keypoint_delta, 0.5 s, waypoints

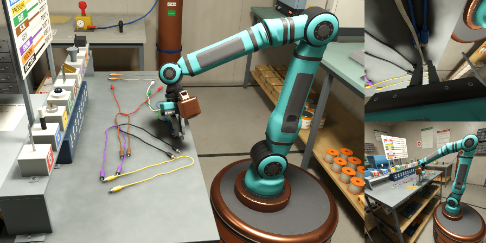R 17 678 1069, 18 89 -41, 91 1 41, 13. Base. Camera 1521, 2 51 86, 100 -4 0

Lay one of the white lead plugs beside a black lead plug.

R503530487523500507497500499 B500500500
